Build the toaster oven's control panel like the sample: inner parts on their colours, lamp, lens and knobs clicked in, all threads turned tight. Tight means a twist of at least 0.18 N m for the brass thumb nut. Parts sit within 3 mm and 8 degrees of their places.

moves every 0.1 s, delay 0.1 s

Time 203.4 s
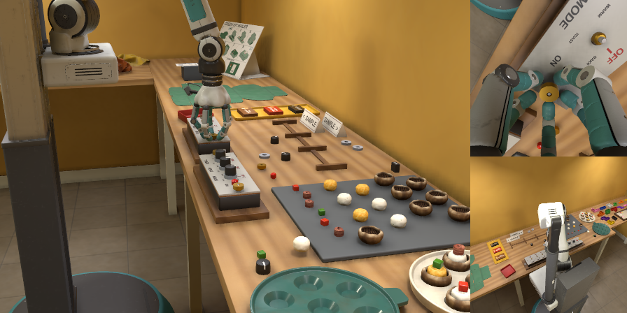C519 R487613631500600500600500504033t500475647i523492647m515520647r486520647l476492647e444458637

R500499499500448500500
R500499499500447500500
R500499499500447500500
R499499499500448500500
R499499499500448500500
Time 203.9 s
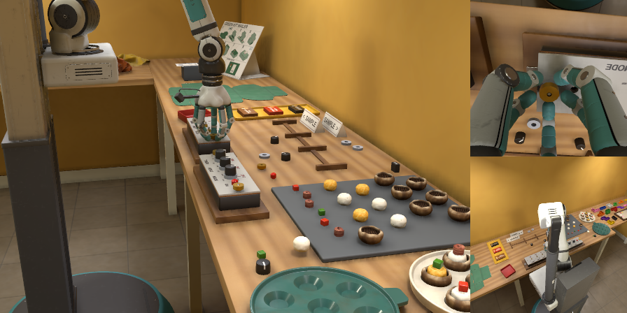C519 R487613631500600500552501585033t500475647i523492647m515520647r486520647l476492647e444458637

R500500500500448500500
R500500500500448500500
R500499500500448500500
R499499500500447500500t500501500i499501500m499499500
R499499500500447500500t500505500i496502500m497496500r502497500l504501500
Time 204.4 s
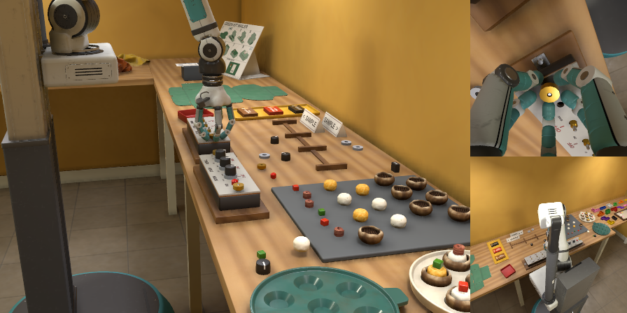C519 R487613631500600499459500591033t500475647i523492647m515520647r486520647l476492647e444458637

R499499500500448500500t500505500i495502500r503496500l505502500
R500499499500458500500t500505500i495502500m497496500r503496500l505502500
R499500499501478500500t500505500i494502500m497496500r503496500l505502500
Rt500505500i494502500m500499500r500499500l505502500
R500499500500500499500t500500499i499500499l505502499
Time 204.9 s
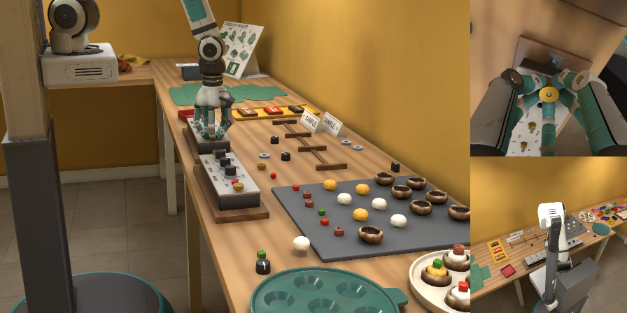C519 R487613631500600500407500536024t500481647i518494647m511517647r488517647l482494647e444458636

Rt500504498i494502497m496494497r504495497l505502497
R499500500500500500500t500508495i489503493m492488493r508489493l509502494
Rt500511495i484504491m490485491r510486492l513504492
Rr509488492
R499499499500510500500t500510495i486505492
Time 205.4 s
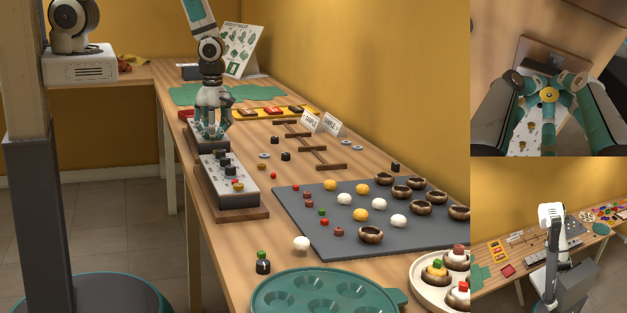C519 R487613631500600500406500535021t500483647i516495647m511516647r489516646l484495646e444458636

R499499499500530500500
R499500499500546500500r508488493
R499500499500552500500
R499500499500553500500
R499500499500553500500
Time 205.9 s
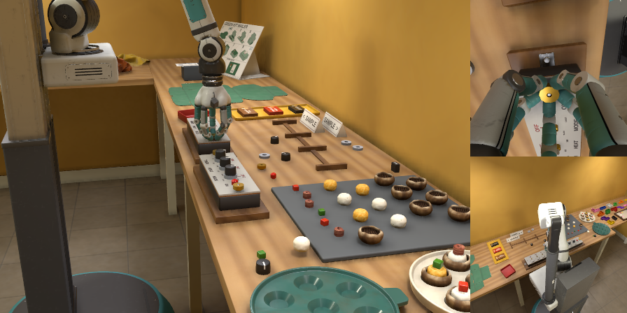C519 R487613631500600500442500581021t500483647i516495647m511516647r490516646l484495646e444458636

R499499500500552500500
R499499500500552500500
R499500500500552500500
R499500500500553500500
R499499500500553500500
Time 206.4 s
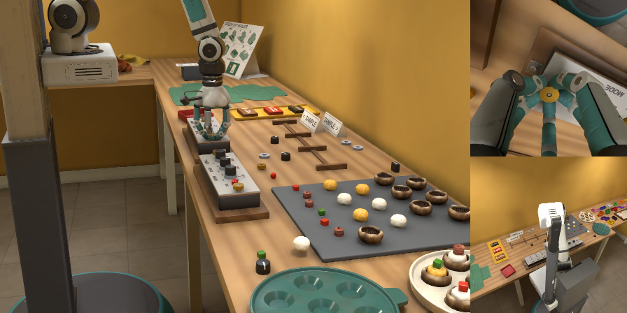C519 R487613631500600500535500594021t500483647i516494647m511515647r490516646l484495646e444458636

R499499500500552500500i486507492r507487493
R499500500500552500500
R499499500500553500500
R499499500500553500500
R499500500500552500500
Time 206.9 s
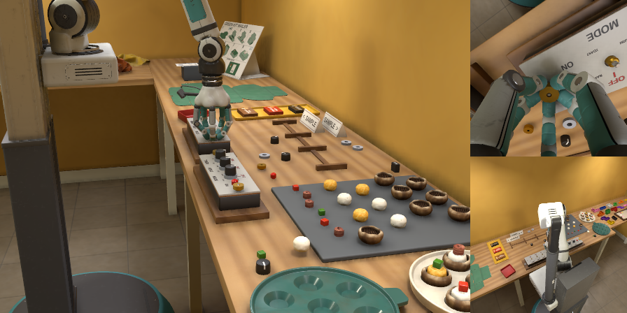C519 R487613631499600500597501523021t500483647i516495647m511516647r489515647l484495646e444458636

R500499500500552500500
R500499500500552500500
R500499500500552500500
R500499500500553500500
R500499500500553500500
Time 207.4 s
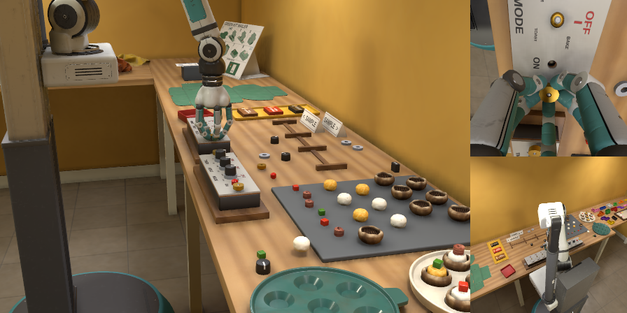C519 R487613632499600500574501433021t500483647i516495647m510516647r489515647l484495646e444458636

R500499500500552500500
R500499500500552500500
R500499499500553500500
R500499499500553500500
R500499499499552500500
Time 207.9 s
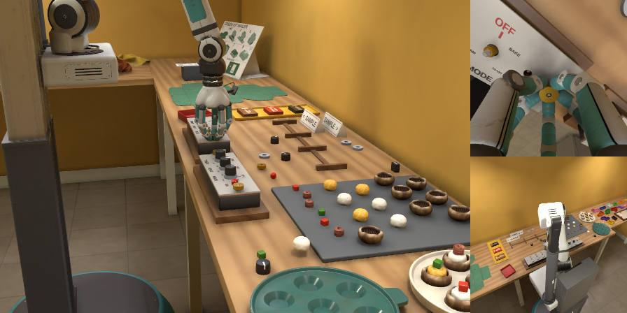C519 R487613632499600501485501401021t500483647i516495647m510516647r489515647l483495646e444458636

R500499499499552500500
R499499499500552499500t500509495i489505493m494488493r507489493l511503494
R499499499500553499500t500504499i495502498m497495498r503495498l505501498
R499499499500553500500t500499500i500499500m501500500r499500500l499500500
R499499499500541500500
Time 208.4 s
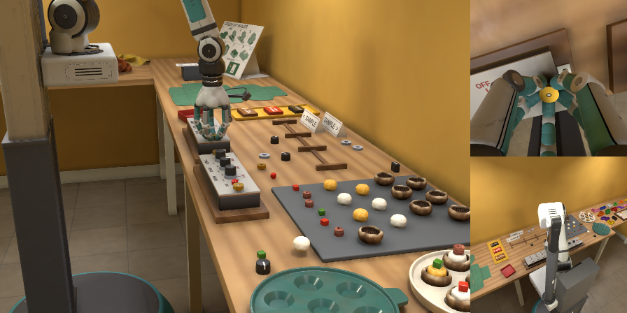C519 R487613632500600500410501457021t500483647i516495647m510516647r489516647l483494646e444458636

R499500500500520500500t500499499i501500499m500500499r500500499
Rm500501499r500500499l500499499
R499499500t500498500i502500500m501502500r499501500l498499500
Rt500495500i507499500m503505500r496504500l494498500
Rt500495500m503503500l495498500
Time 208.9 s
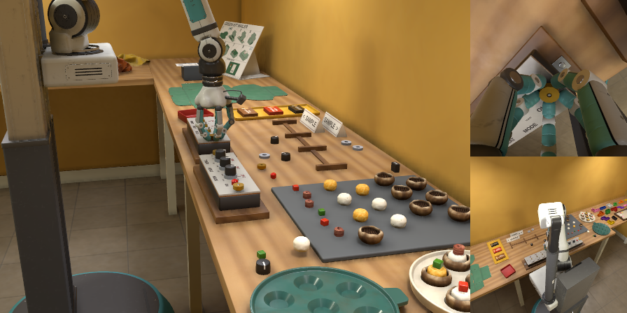C519 R487613632500600500400500493026t500481646i518494647m512518647r487518647l481494646e444458636

Ri504499500m502501500r498502500l497499500
R499499499500495500500r501500500
R499499500500476500500r501499500
R499499500500457500500
R499499500500449500500
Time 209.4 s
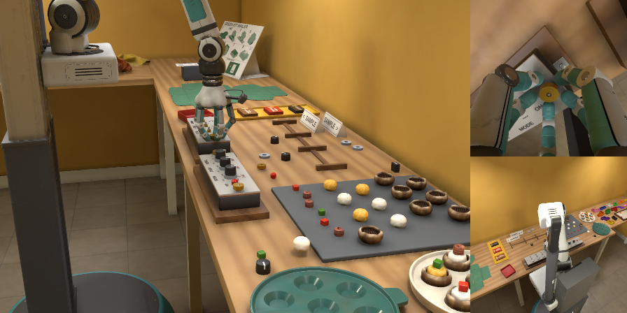C519 R487613632500600500403500478033t500476646i524493647m515520647r485520647l477493646e444458636

R499499500500448500500
R499499500500448500500
R499499500501448500500
R499499500501448500500
R499499499500448500500
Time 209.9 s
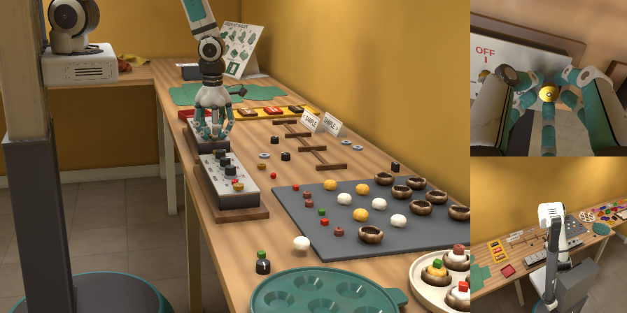C519 R487613632500600500463500407033t500476646i524493647m515520647r486520647l477493646e444458637

R499500500500447500500
R499500500500447500500
R499499499500448500500
R498499499500448500500
R498499499500448500500
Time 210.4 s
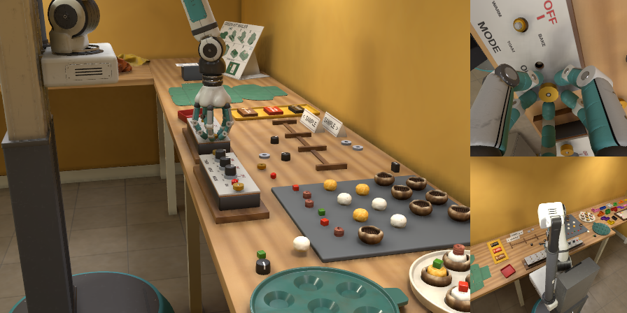C519 R487613632499600500556500417033t500476646i524493647m515520647r486520647l477493646e444458637

R499499499500448500500
R499499499500448500500
R499500499500447500500
R499500499500447500500
R499499499500448500500
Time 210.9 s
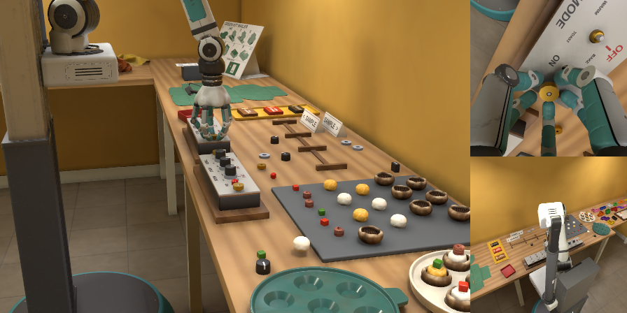C519 R487613631500600499600500500033t500476646i524493647m515520647r486520647l477493646e444458637

R499499499500448500500
R499499499500448500500
R500499500500448500500
R500499500500447500500
R500499499500447500500
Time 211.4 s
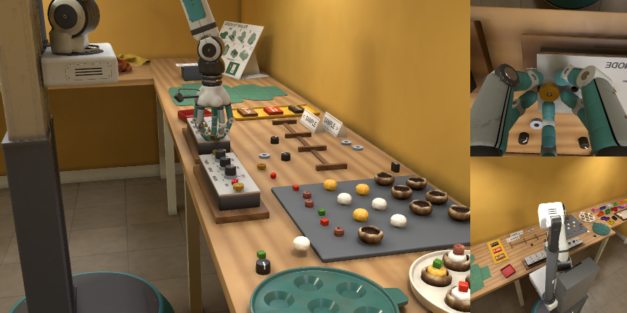C519 R487613631500600499556500583033t500476646i524493647m515520647r486520647l477493646e444458637

R499500499500448500500
R499500500500448500500
R500499500500448500500
R500499500500448500500
R500499500500448500500t500503500i496501500m497496500r503497500l503501500
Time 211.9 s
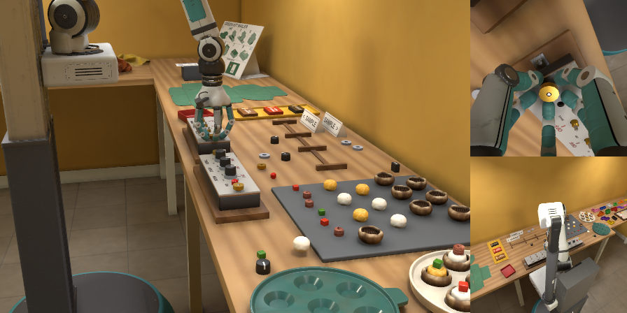C519 R487613631500600500462500593033t500476646i524493647m515520647r486520647l477493646e444458636

R499499500500447500500t500505500i495501500m496495500r503495500l504501500
R499499500500454500500i495501499m496495499r503495499l504501500
R499499499500474500500t500505500i495502499m496495499r504495499l504501500
Rt500505500i495502500m499499499r504495500l504501500
R500500499500499499500t500505500m500499499r501500500l505502500
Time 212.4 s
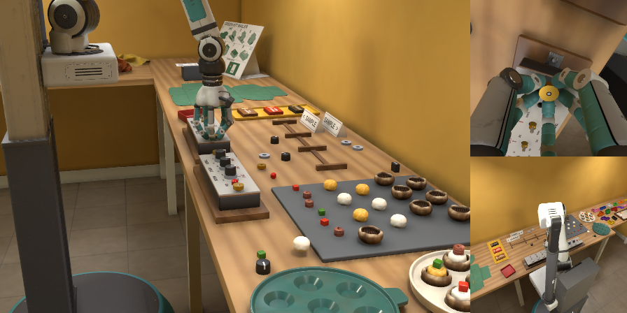C519 R487612631500600500407500536022t500481647i518494646m511516648r488515647l481494647e444458637

Rt500502498i497501498m496494497r504496497l504501498
Rt500505496i491502494m493488494r507491493l508503495
R499500500500507500500t500508495i487503492m490485491r510486491l513504492
R499500499500526500500
R499500499500544500500m490488492r509488492l511505493
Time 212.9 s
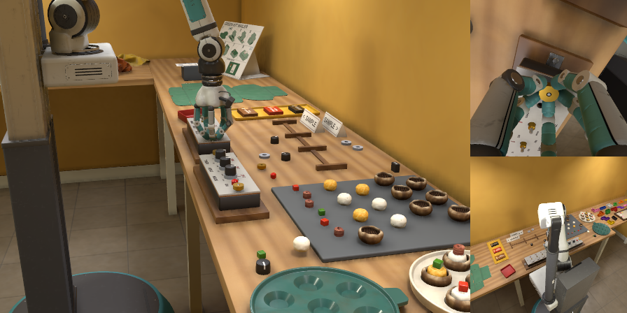C519 R487613631501600500408501539020t500483646i517495646m512515647r489515647l483494646e444458637

R499499499500551500500
R499499499500552500500m489489492
R499500499500552500500
R499499499500553500500
R499499499500553500500
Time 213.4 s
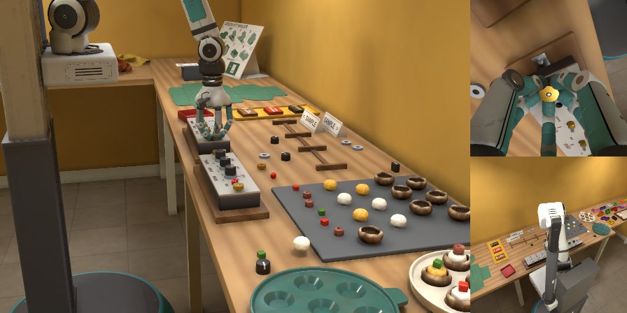C519 R487613631500600499473500596020t500483646i517495646m511515647r489515647l483494646e444458637

R499500499500552499500
R499499499500552499500
R499499500500553500500
R499499500500553500500
R499499500500552500500
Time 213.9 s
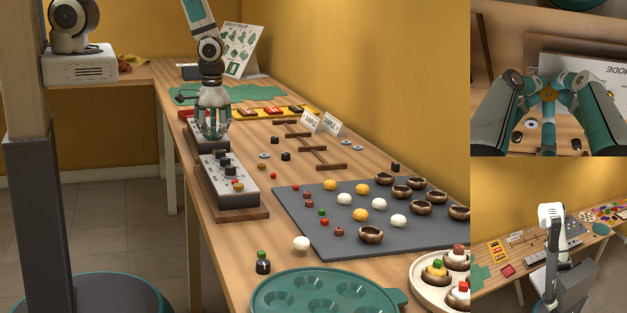C519 R487613631500600500565500576020t500483646i517495646m511515647r489515646l483494646e444458637

R499499500500552500500i488504493m488490492
R499499500500552500500
R499499500500553500500
R499499500500553500500
R499499500500552500500
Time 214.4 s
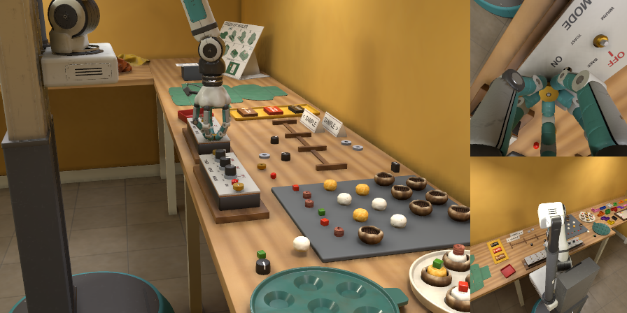C519 R487613632499600500599501489020t500483646i517495646m511515647r489514647l483494646e444458637

R499499500500552500500
R499499500500553500500
R499499500500553500500l511506494
R499499500500552499500
R500499500500552499500
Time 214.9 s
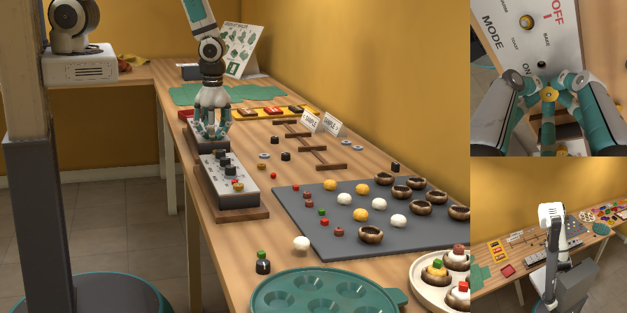C519 R487613632499600500546501411020t500483646i517495646m511515647r489514647l483494646e444458636

R500499500500552500500
R500499500500553500500
R500499500500553500500
R500499500500552500500
R500499499500552500500i489503494m490490493l510506494
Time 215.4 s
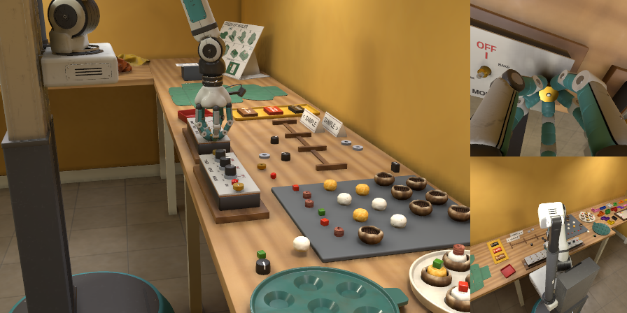C519 R487613632500600500452500412020t500483646i516495646m510515647r489515647l483494646e444458636

R499499499500552499500t500504498i495502497m495495497r504494496l505503497
R499499499500553499500t500499500i500501500m500500501r500500501l501500500
R500499500500545500500i501500500m500501500r500501500l499500500
R500499500500524500500l499500500
R499500500500507500500t500499500i501500500m500501499r499500499
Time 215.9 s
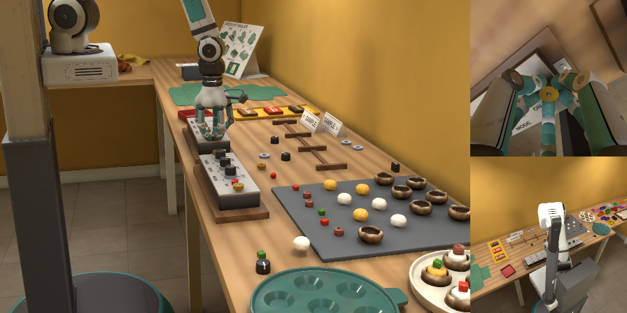C519 R487613632500600500401500486023t500482646i518495646m512516648r488516648l482494646e444458636

Rt500498500i501499500m500501499r499500499l498499500
R499499500t500495500i504498500m502503499r497503499l496498500
R499499499500498500500t500496500m502504500
R499499499500482500500i502499500m501502500r498502500l498499500
R499498500500462500500t500499500i501500500l499500500
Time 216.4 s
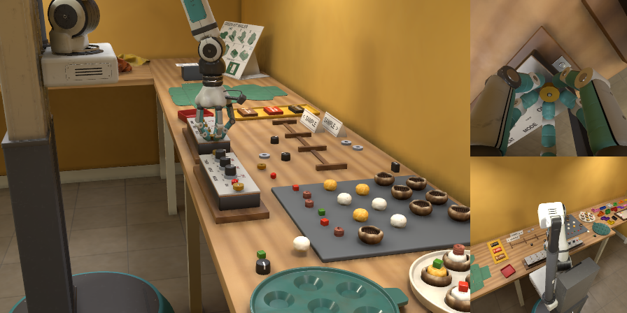C519 R487613632500600500400500492030t500478646i521493646m514519647r486519646l478493646e444458637

R499498501500451500500t500499500i501500500
R499499500500448500500i501499500l499500500
R499500500501448500500
R499499500501448500500t500499500
R499499500500448500500
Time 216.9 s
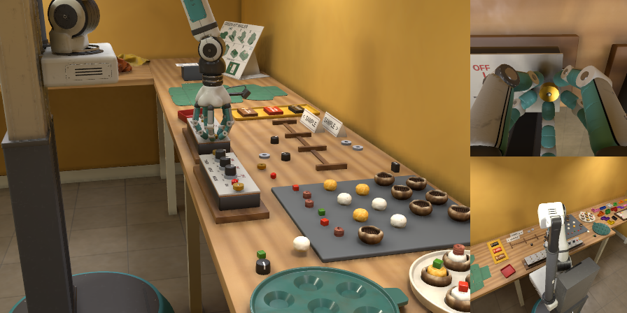C519 R487613632500600500440500420032t500476646i522493646m514520647r485519646l477492646e444458637

R498499499500447500500
R498499499500447500500i501500500
R499499500500448500500
R499500500500448500500
R499500499500448500500
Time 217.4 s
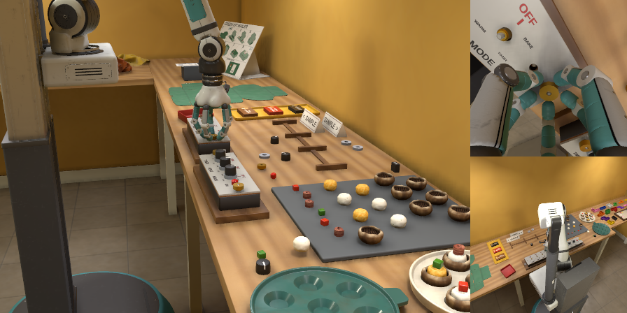C519 R487612632499600500533500406033t500475646i523492646m514520647r485519646l477492646e444458637

R499499499501448500500
R499499499501447500500
R499499499500447500500
R499499499500448500500
R499499499500448500500
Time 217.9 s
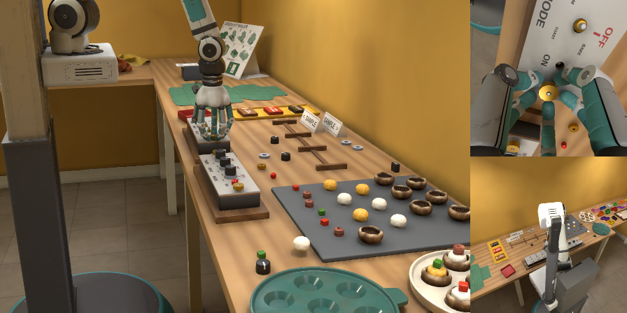C519 R487613632499600500597501475033t500475646i523492646m514520647r485519646l477492646e444458637

R499500499500448500500
R499500499500448500500
R499499499500448500500
R500499499500447500500
R500499500500447500500
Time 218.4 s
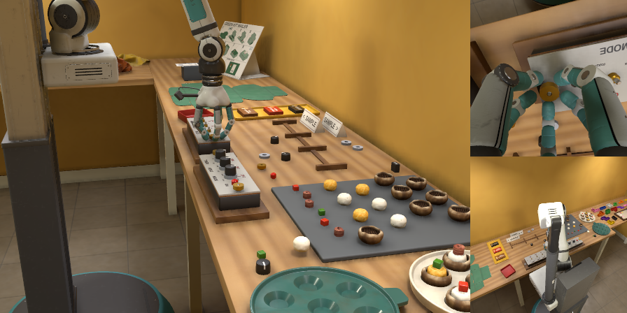C519 R487613631499600500575501566033t500475646i523492646m514520647r485519646l477492646e444458637

R500499500500448500500
R499499499500448499500
R499499499500448499500
R499499500500448500500
R500500500500447500500
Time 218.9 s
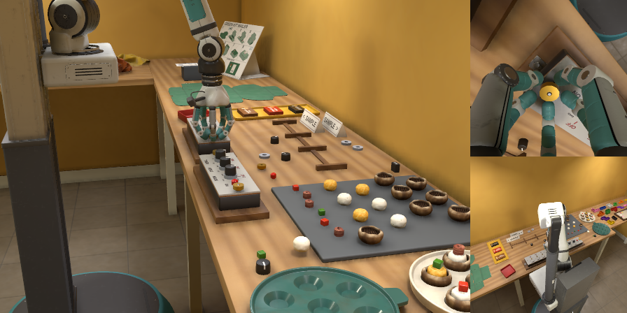C519 R487612631501600499487501599033t500475646i523492646m514520647r485519646l477492646e444458636

R500500500500447500500t500502500i499501500m499497499r501499500l501501500
R499499500500448500500t500504500i496501500m497495499r503497500l504501500
R499499500500450500500t500504500m497496500
R499499499500467500500t500504500i496501500m497497500r503496500l504501500
Rt500504500i496501500m497496500r503496500l504502500
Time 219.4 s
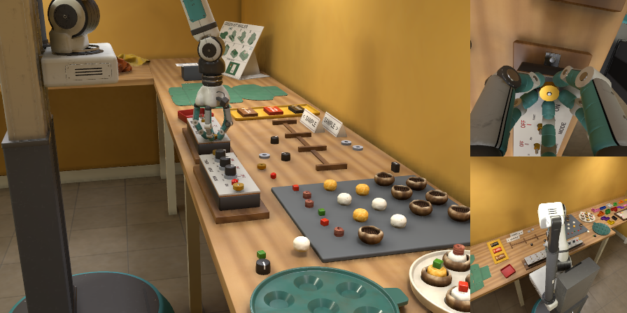C519 R487613631500600500411500545026t500479646i521493646m512517646r487517647l480493646e444458637

Rt500504500i496501500m499498500r501500500l504502500
Rt500504500i496502500m500500499r500500499l500501500
R500500500500502500500t500502499i497501498m497495497r504495497l504501498
R499500500500519500500t500507496i489504494m492488493r509488493l512504493
R499500499500540500500t500509494i486505491m489485491r511485491l516504491
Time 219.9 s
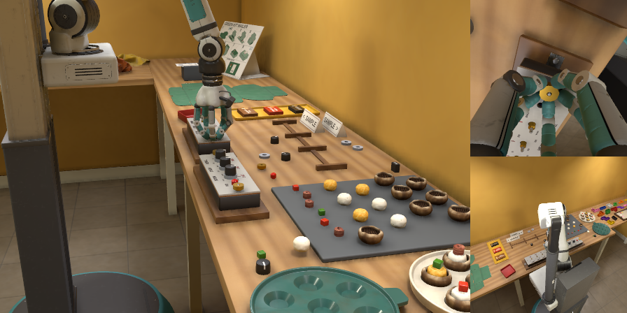C519 R487613631500600500407500537022t500483647i518494647m511516647r488517647l482494647e444458636

R499500499500550500500l515504492
R499500499500552500500t500510494i485507491m488485490r511485491l516504491
R499500499500553500500t500512493i483508489m487483488r513484489l519505489
R499500499500553500500t500513493i482508488m486482487r513483488l520505488
R499500499500552500500
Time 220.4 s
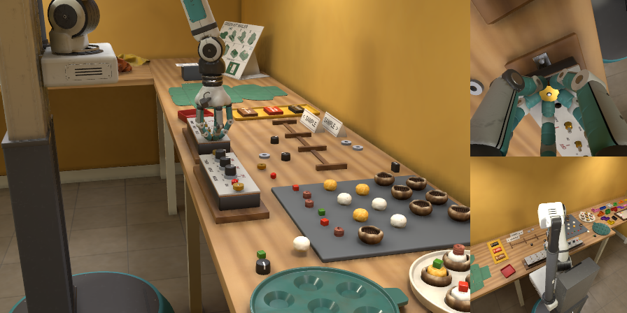C519 R487613631500600500468500595019t500484645i516494646m511515646r489514646l483495646e444458636

R499500500500552500500
R499499500500553500500
R499499500499553500500
R499500500499552500500
R499500500500552500500i482510488m486483487
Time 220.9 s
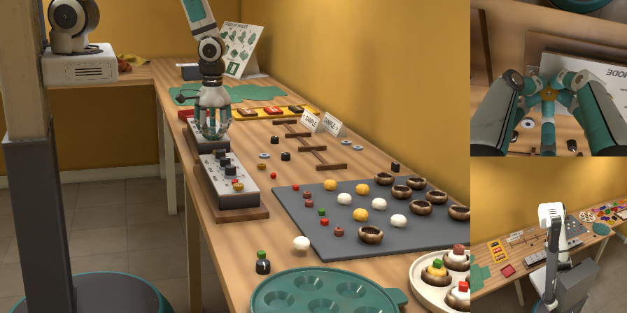C519 R487613631500600499561501580019t500484646i516493646m511514646r489514646l483495646e444458637

R499499500500553500500
R499500500500553500500
R499500500500552500500
R499499500500552500500
R499500500500553500500m485484487l520504488
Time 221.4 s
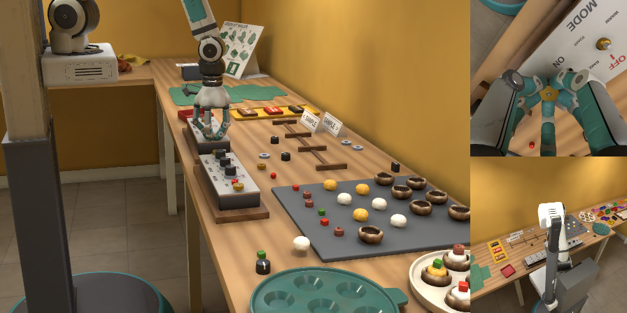C519 R487613632499600500600501495019t500484646i516493646m511514646r489514646l483495646e444458637

R499500500500553499500
R499499500500552499500
R500499500500552500500
R500500500500553500500i483511488r514484488
R500499500500553500500
